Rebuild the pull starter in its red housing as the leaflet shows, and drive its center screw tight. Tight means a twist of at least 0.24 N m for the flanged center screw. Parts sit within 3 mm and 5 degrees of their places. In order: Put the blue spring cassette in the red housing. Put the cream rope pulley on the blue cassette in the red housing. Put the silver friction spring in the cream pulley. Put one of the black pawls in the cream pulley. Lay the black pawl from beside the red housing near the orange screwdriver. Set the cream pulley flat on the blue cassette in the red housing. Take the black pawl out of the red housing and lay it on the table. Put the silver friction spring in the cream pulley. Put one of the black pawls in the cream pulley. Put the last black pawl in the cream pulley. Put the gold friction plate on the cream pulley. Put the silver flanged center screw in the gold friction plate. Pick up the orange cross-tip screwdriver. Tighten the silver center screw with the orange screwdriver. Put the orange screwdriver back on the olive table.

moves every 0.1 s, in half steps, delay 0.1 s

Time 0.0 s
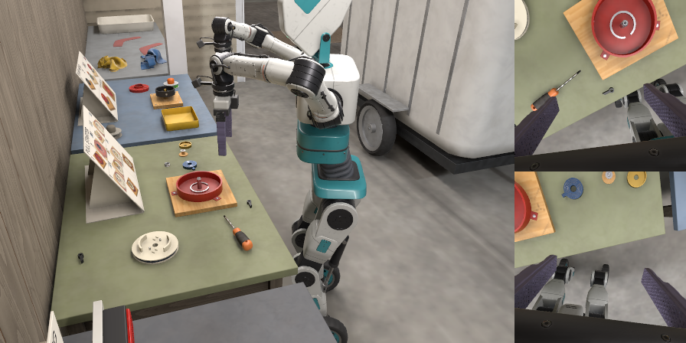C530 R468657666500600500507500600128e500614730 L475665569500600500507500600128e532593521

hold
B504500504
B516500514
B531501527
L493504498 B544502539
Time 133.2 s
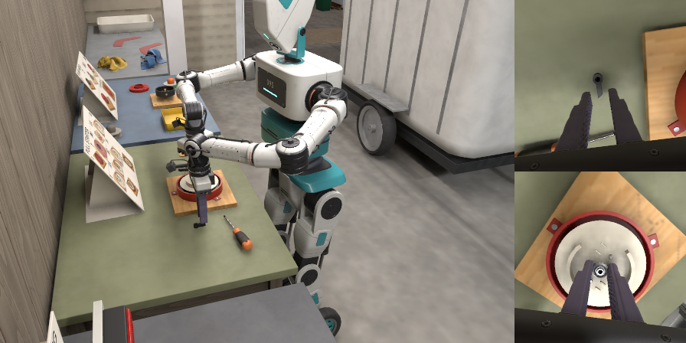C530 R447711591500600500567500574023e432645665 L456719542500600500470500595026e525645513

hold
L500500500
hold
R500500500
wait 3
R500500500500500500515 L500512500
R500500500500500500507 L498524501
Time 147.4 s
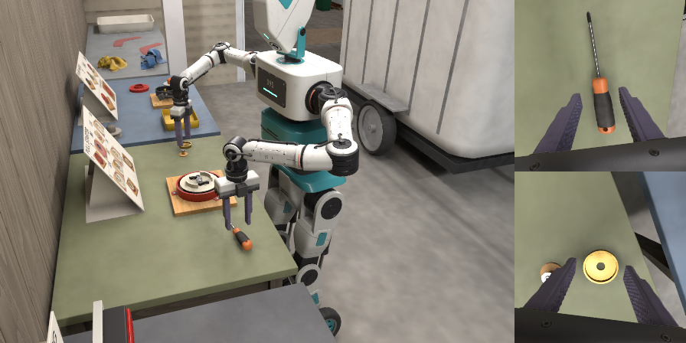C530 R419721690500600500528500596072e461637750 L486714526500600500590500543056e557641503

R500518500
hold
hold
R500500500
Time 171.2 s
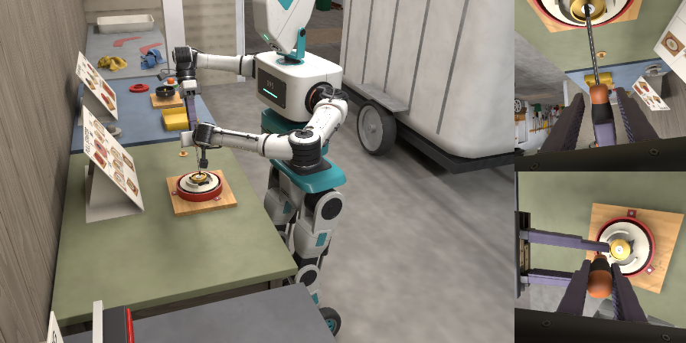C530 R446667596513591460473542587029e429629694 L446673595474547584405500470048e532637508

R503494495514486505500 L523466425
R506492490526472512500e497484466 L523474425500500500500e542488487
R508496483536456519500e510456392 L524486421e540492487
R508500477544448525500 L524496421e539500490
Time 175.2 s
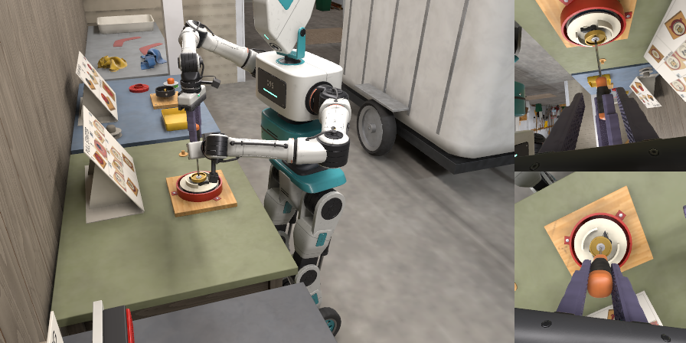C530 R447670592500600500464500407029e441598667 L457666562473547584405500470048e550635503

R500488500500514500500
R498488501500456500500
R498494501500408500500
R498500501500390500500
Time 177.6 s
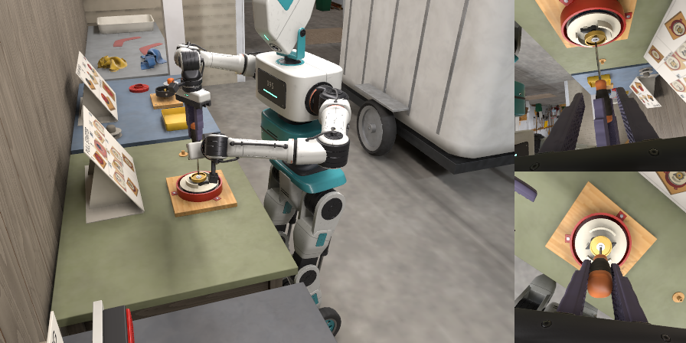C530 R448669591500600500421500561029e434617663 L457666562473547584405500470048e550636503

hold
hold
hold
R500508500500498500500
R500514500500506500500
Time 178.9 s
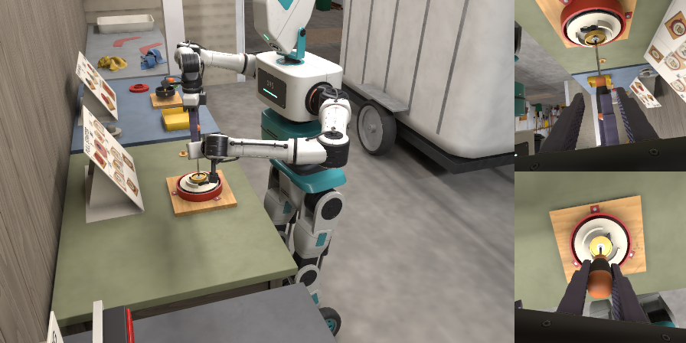C530 R447670591500600500512500599029e434616664 L457666562473547584405500470048e550635503

R498504501500614500500e504482507
R499504502500614500500
R499504502500616500500
R499504502500616500500
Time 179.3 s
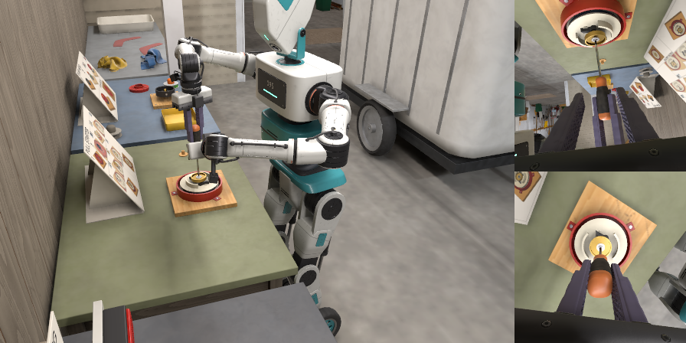C530 R447671591500600500589500545029e436611665 L457666562473547584405500470048e550636503

R499504502500616500500
R499504502500616500500
R501504502500614500500
R501504502500614500500e509474504
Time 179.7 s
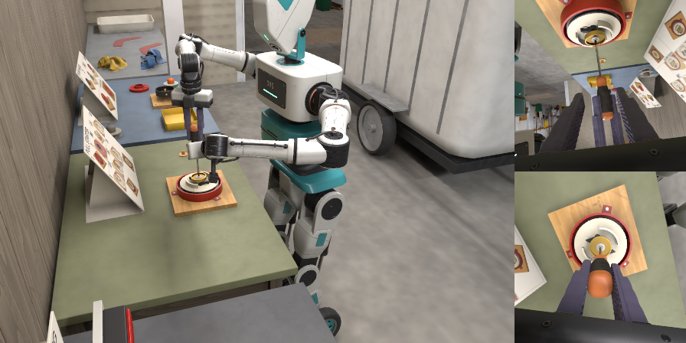C530 R447671592500600500592499461029e436608666 L457666562473547584405500470048e550636503

R500504500500616500500
R500504500500616500500
R502504499501614502500
R502504499501614502500
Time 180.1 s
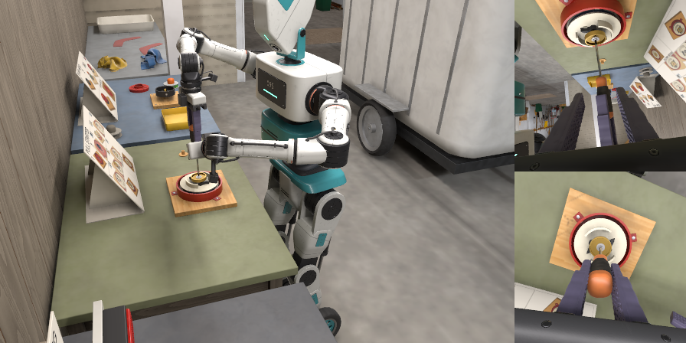C530 R447671592500600499539499408029e438604667 L457666562473547584405500470048e550636503

R500504500500616500500
R500502500500608500500
R500494500500566500500
R500488500500514500500
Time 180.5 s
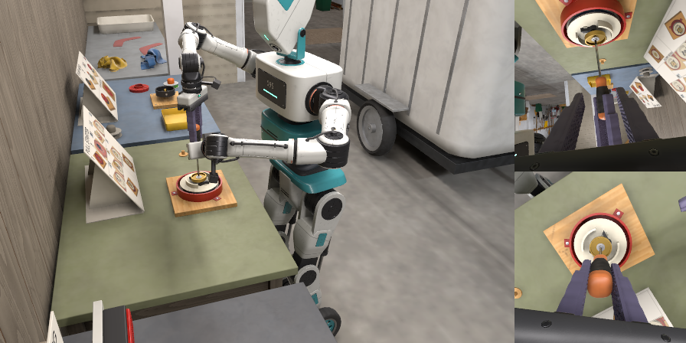C530 R448671592500600499456500410029e440599667 L457666562473547584405500470048e550636503

R500486500500454500500
R498494501500408500500
R498500501501390502500e489518499
R498500501501388502500
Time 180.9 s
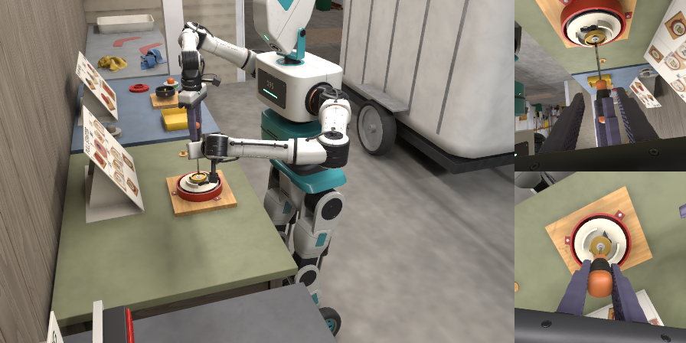C530 R448669592500600500482500402029e440600667 L457666562473547584405500470048e550636503

R498500501500388500500
R498500499500386500500
R498500499500386500500
R499500498500388500500
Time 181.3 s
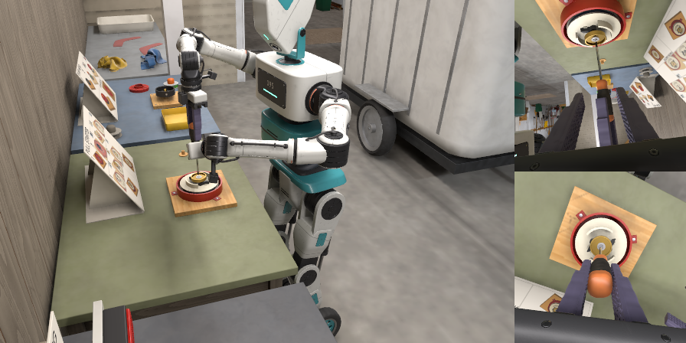C530 R447669592500600500563500423029e437605666 L457666562473547584405500470048e550635503

R499500498500388500500
R499500498500386500500e496514499
R499500498500386500500
R500498500500386500500
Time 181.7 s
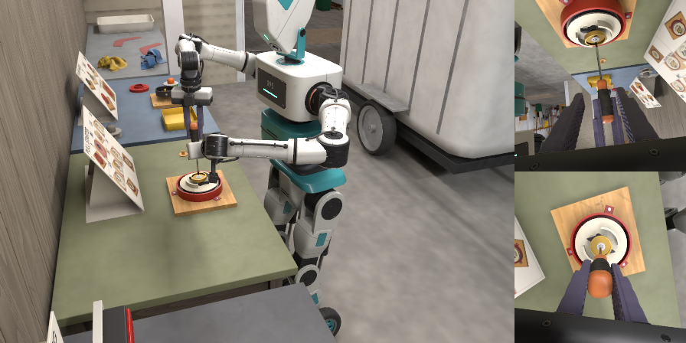C530 R447669591500600500600500498029e436609666 L457666562473547584405500470048e550635503

R502500499500386500500
R501500498500386500500
R501500498501386502500
R502500499501386502500
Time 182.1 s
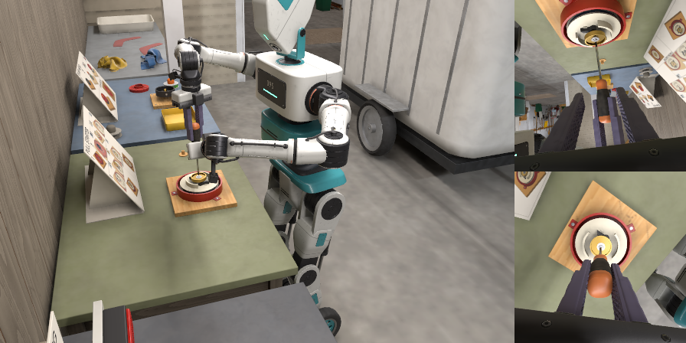C530 R447669591500600500565500576029e435613664 L457666562473547584405500470048e550635503

R502500501500386500500
R502500499502386499500e499508496
R500500500502388501500
R502498499500388500500
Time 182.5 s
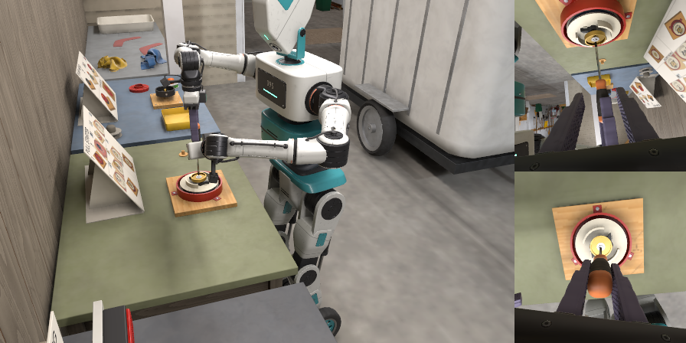C530 R447669591500600500484500599029e434616664 L457666562473547584405500470048e550635503

R502500501500386500500e501492504
R501500502500394500500
R502498499500434500500
R500500500
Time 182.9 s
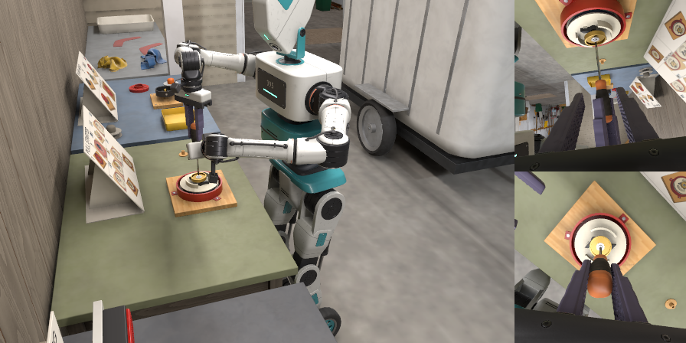C530 R448669591500600500416500554029e434616664 L457666562474547584405500470048e550635503

hold
R500500500500500500500
hold
R500500500
R500508500
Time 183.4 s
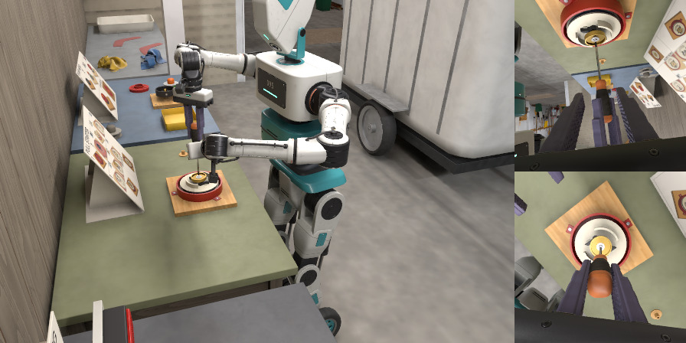C530 R448669591500600500411500545029e434617663 L457666562473547584405500470048e550635503

R500516500500506500500
R500512500500546500500
R500504500500592500500e502486508
R498504501500612500500
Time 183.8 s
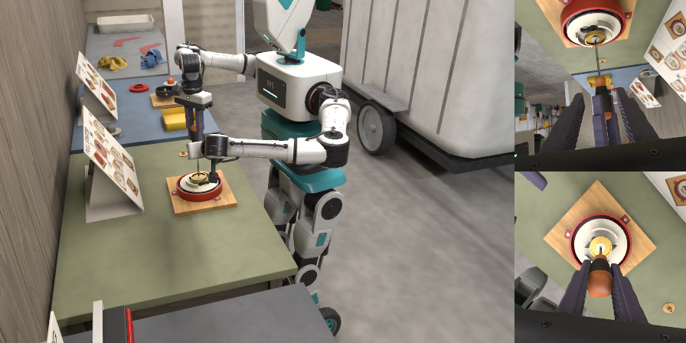C530 R448671591500600500424500565029e434617664 L457666562473547584405500470048e550635503

R498504501499614498500
R498504501499614498500
R498504501500614500500 L500500500
R500504500500614500500e505480503
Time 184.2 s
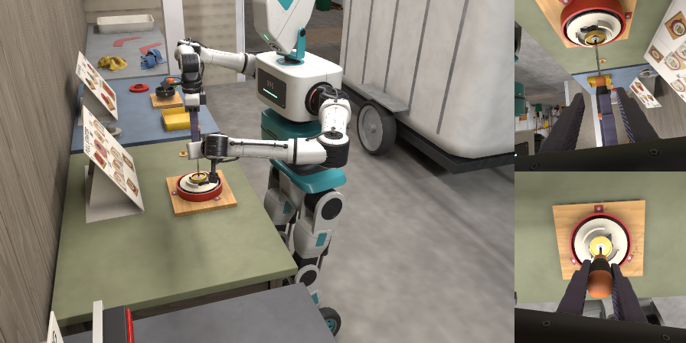C530 R447671591500600500501500600029e435614665 L457666562473547584405500470048e550636503

R498504501500616500500
R498504501500616500500
R498504501500614500500
R498504501500614500500
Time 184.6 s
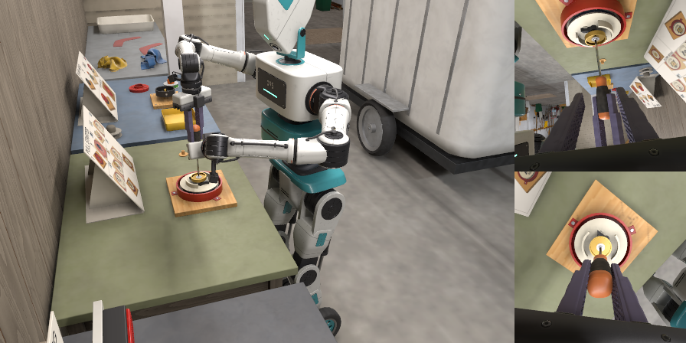C530 R447671591500600500577500564029e436610665 L457666562473547584405500470048e550635503

R499504502500616500500e508478506
R499504502500616500500
R501504502500614500500
R501504502500614500500
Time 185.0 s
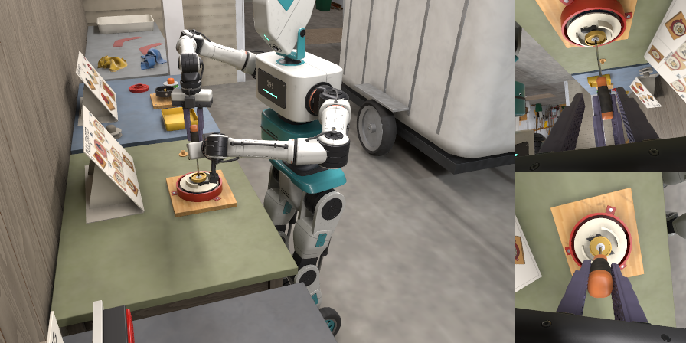C530 R447671591500600500598500482029e437606666 L457666562473547584405500470048e550636503

R500504500500616500500
R500504500500616500500e513472501
R500504500500614500500
R502504499500614500500
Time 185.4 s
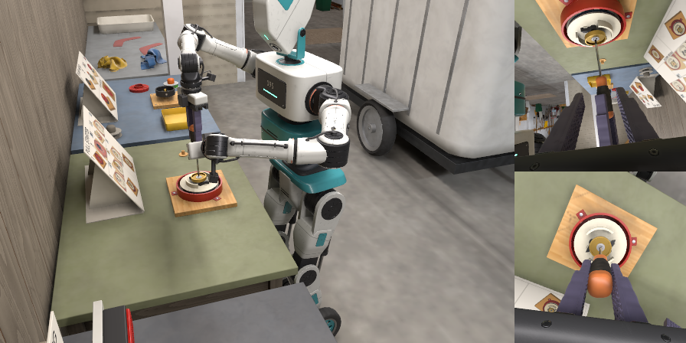C530 R447671592501600500549499413029e439601667 L457666562473547584405500470048e550636503

R502504499500614500500
R502504499500614500500
R502502499502606499500
R500494500502566499500
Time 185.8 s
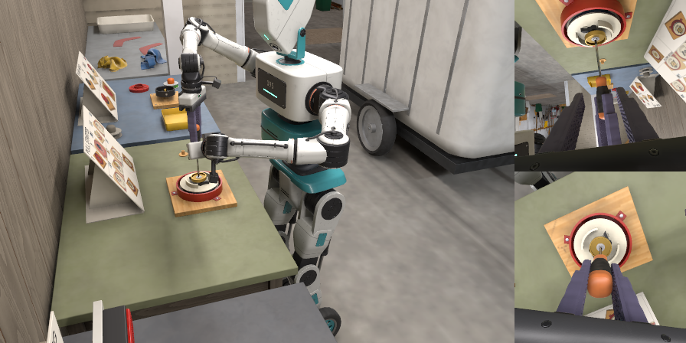C530 R448671592500600499466499406029e442595667 L457666562473547584405500470048e550635503

R500488500500516500500
R501486502500456500500e501498502
R501494502500408500500
R498500499500390500500
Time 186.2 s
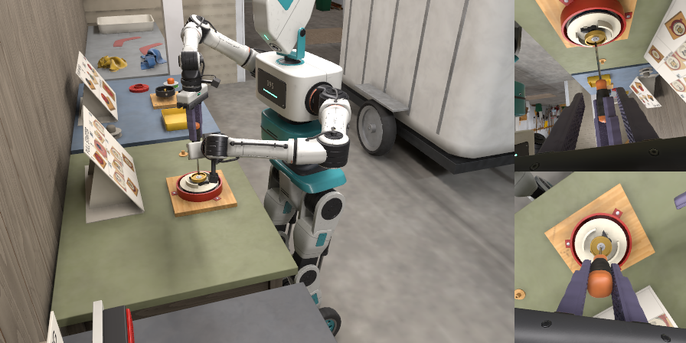C530 R448669592500600500471500404029e444593667 L457666562474547584405500470048e550635503

R496500499501388502500
R498500501498386501500
R500500500498386501500
R499500498500386500500
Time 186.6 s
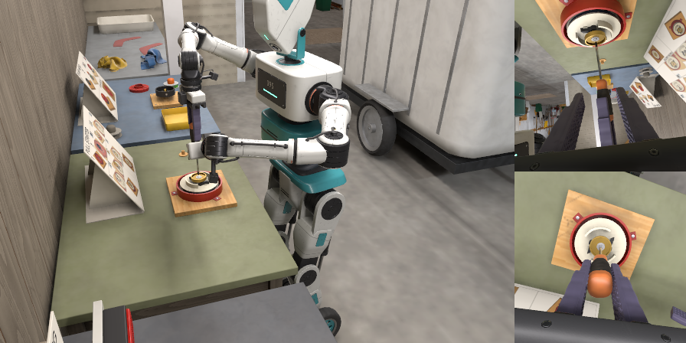C530 R447669592500600499555499416029e440599667 L457666562473547584405500470048e550635503

R499500498500386500500
R499500498500388500500e493518498
R498500501500388500500
R499498498500386500500
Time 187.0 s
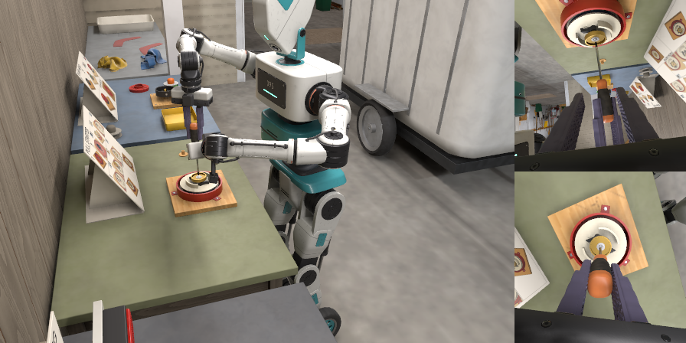C530 R447669591500600500599500487029e438605666 L457666562473547584405500470048e550636503

R499500498500386500500
R501500498500386500500
R502500499501386502500
R502500499500386500500e497510497
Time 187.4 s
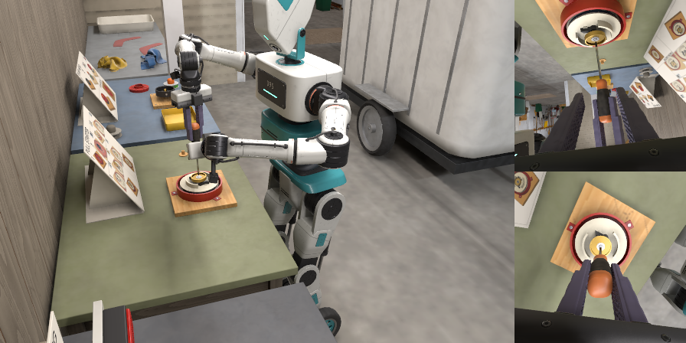C530 R447669591500600500573500568029e436610665 L457666562473547584405500470048e550636503

R502500499500386500500
R502500499500386500500
R500500500500386500500
R502500499500388500500
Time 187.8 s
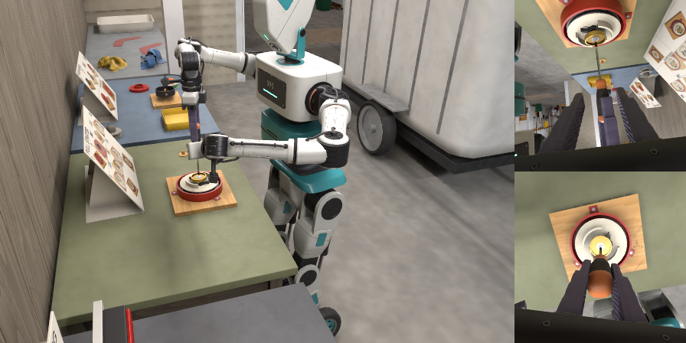C530 R447669591500600500484500599029e435614664 L457666562473547584405500470048e550635503

R502500499500388500500
R502500501501386502500
R501500502501394502500
R501500502500434500500
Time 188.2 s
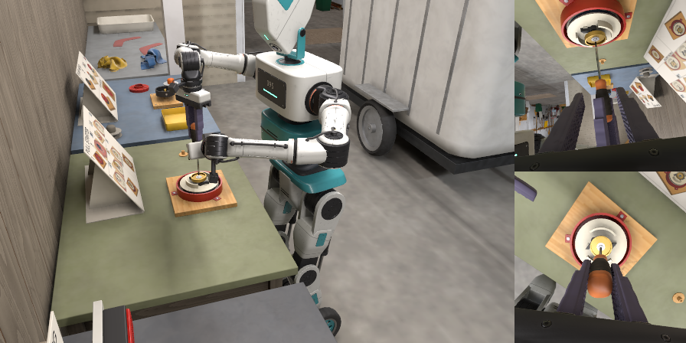C530 R448669591500600500421500561029e434617664 L457666562473547584405500470048e550635503

hold
hold
R500498500500500500500
hold
R499500498
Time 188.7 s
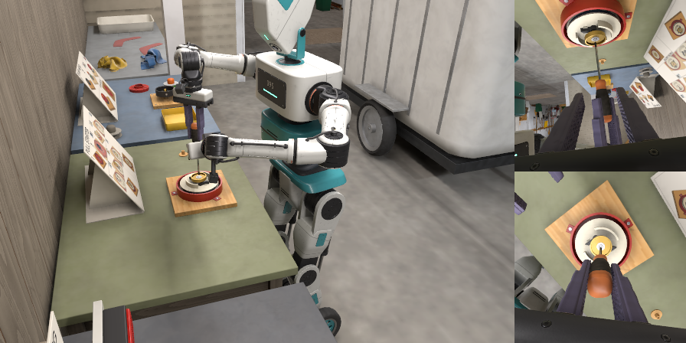C530 R448669591500600500410500545029e434618664 L457666562473547584405500470048e550635503

R499510498
R500516500500508500500
R498512501500548500500e501490504
R499504498500590500500e503484503
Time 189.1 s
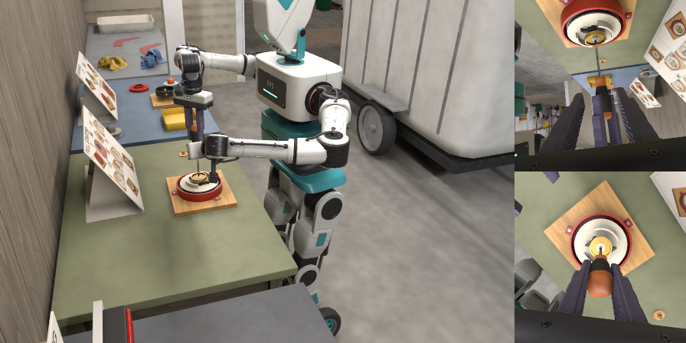C530 R448671591500600500414500551029e434619664 L457666562474547584405500470048e550635503

R499504498500610500500
R498504499500614500500
R498504501500614500500
R498504501500614500500
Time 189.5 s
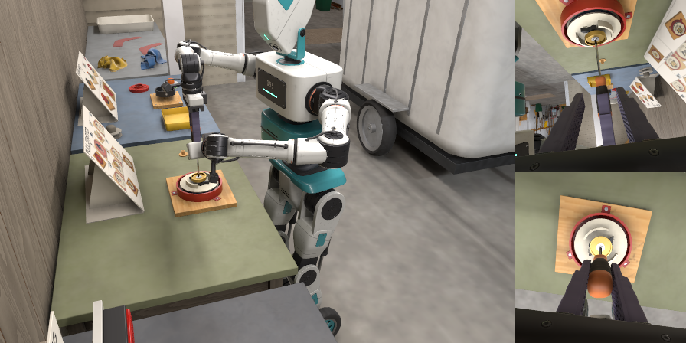C530 R447671591500600500480500598029e435615664 L457666562473547584405500470048e550636503

R498504501500614500500
R498504501500614500500e504482507
R498504501500614500500
R499504502500614500500
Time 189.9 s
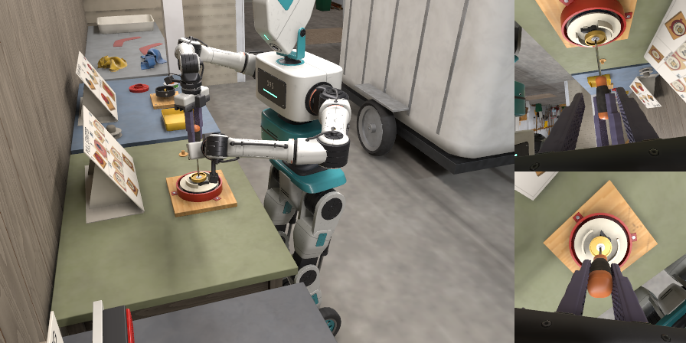C530 R447671591500600500562500579029e435612665 L457666562473547584405500470048e550636503

R501504502500614500500
R501504502500614500500
R500504500500614500500e507478504
R500504500500616500500
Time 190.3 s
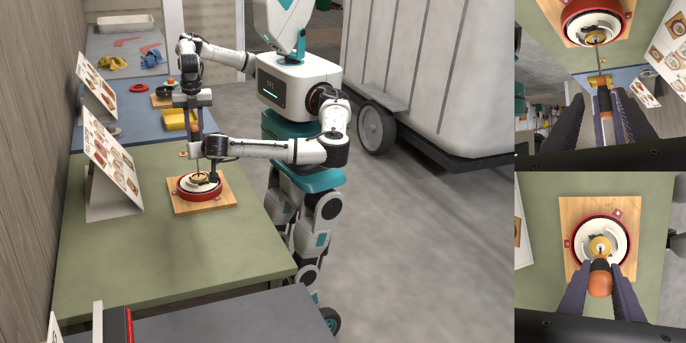C530 R447671591500600500600500504029e436609665 L457666562473547584405500470048e550636503

R500504500500616500500
R501504502500614500500
R501504502500614500500
R502504499500614500500
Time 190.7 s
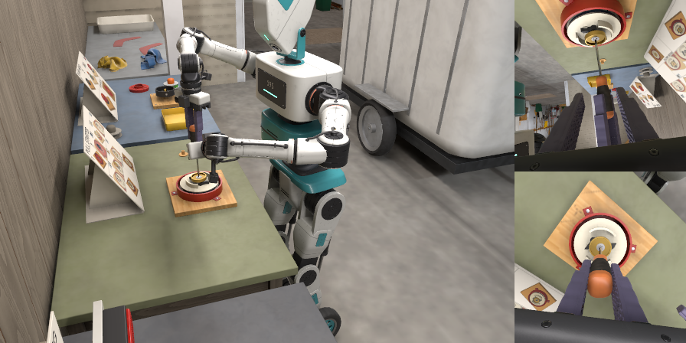C530 R447671592501600500567499425029e438604666 L457666562473547584405500470048e550636503

R502504499501614502500e516470498
R502504499501614502500
R500504500500614500500
R500502500500606500500
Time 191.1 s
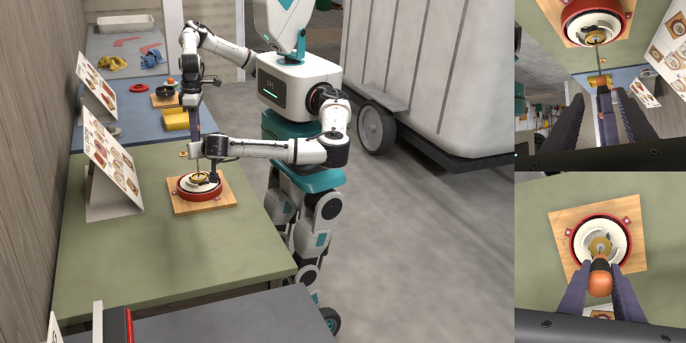C530 R448671592500600500486500401029e441598667 L457666562473547584405500470048e550636503

R499494498500566500500
R500486500501514502500
R500486500501454502500
R500494500500408500500
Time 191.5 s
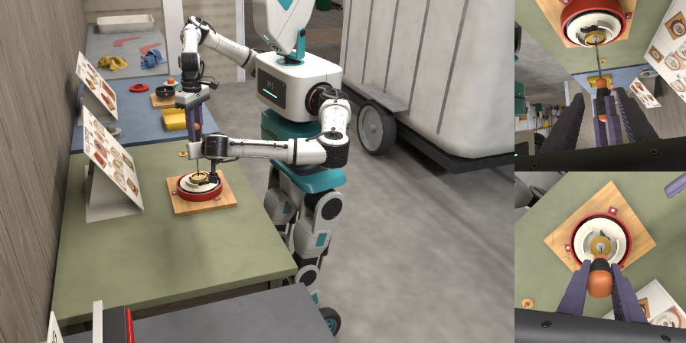C530 R447669592500600500455500411029e443595666 L457666562474547584405500470048e550636503

R498500501500390500500
R498500501500388500500e487520499
R500500500500388500500
R499500498500386500500
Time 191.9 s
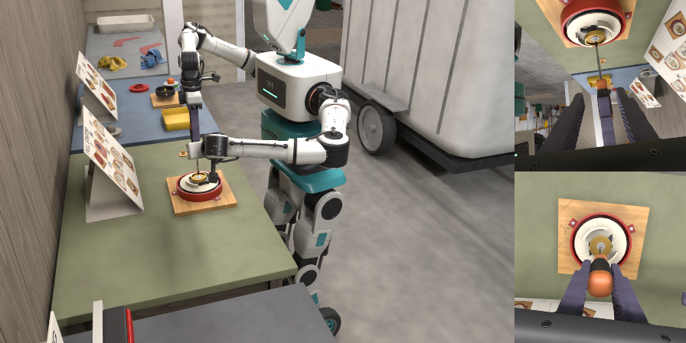C530 R447669592500600500535500406029e440599667 L457666562473547584405500470048e550635503

R499500498500386500500
R498500501500386500500
R498500501500386500500
R499500498500388500500
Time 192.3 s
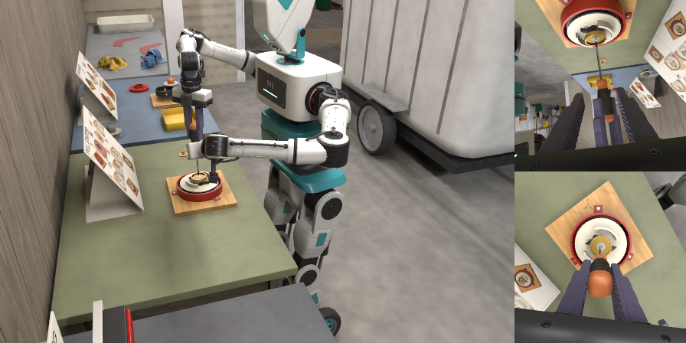C530 R447669591500600500594500467029e438605666 L457666562473547584405500470048e550635503

R499500498500388500500e495514497
R501500498500386500500
R502498499500386500500
R502500499500386500500
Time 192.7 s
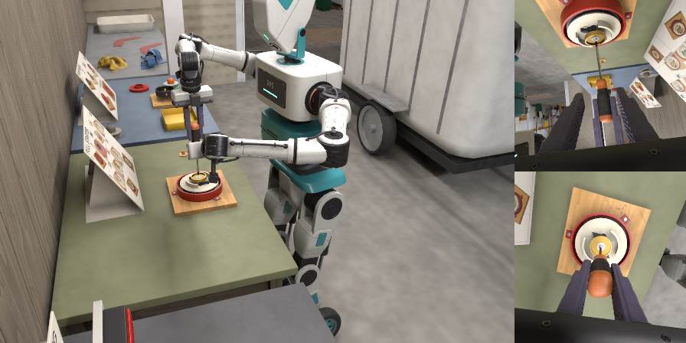C530 R447669591500600500586500551029e436609665 L457666562473547584405500470048e550635503

R500500500500386500500
R500500500500386500500
R502500499500386500500
R502500499500386500500e499510496
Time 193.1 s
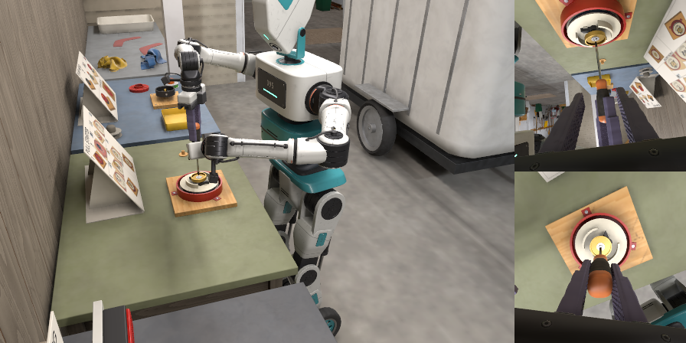C530 R447669591500600500516500599029e435613665 L457666562473547584405500470048e550635503

R502500499501388502500
R500500500501388502500
R502500499500386500500
R500500500500394500500
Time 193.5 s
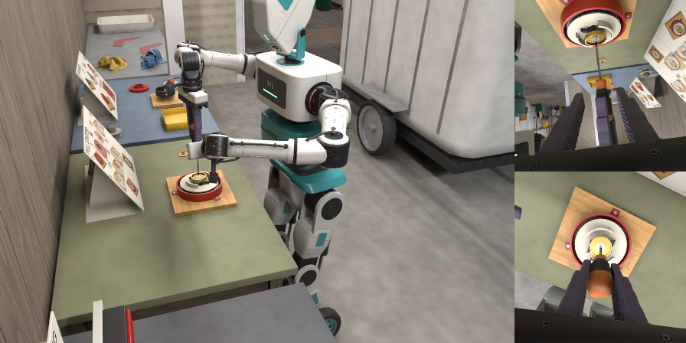C530 R447669591500600500435500576029e434616664 L457666562473547584405500470048e550636503

R501500502500434500500
hold
R500498500
R500498500500500500500
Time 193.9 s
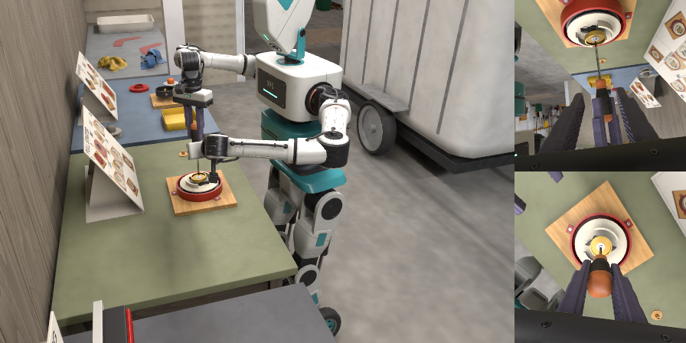C530 R448669591500600500411500545029e434618663 L457666562473547584405500470048e550636503

hold
R500502500
R499510498
R499516498500508500500
R500512500500548500500
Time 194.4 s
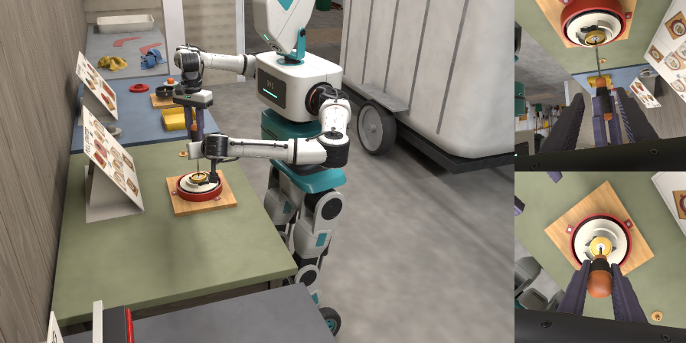C530 R447671591500600500411500545029e434619663 L457666562473547584405500470048e550636503

R500504500500590500500
R498504501500610500500e503482503
R498504499500614500500
R498504501500614500500
